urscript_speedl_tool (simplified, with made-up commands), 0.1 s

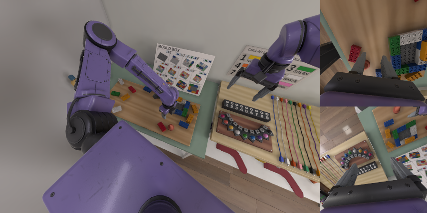R 344 349 283, 0 100 0, -79 0 62, 94. L 44 623 311, 0 100 0, 73 0 69, 45. Base. Head 38 59. Camera 704, 0 86 51, 100 0 0

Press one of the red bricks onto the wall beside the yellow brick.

right: speedl(in_tool([0.000, 0.000, 0.000, 0.00, 0.00, 0.00]), a=5)
right: rq_move(0)
left: speedl(in_tool([-0.056, -0.138, 0.039, -0.01, -0.01, 0.41]), a=5)
left: rq_move(134)
set_base([0.000, 0.000, 0.00])
set_head([0.00, 0.00])
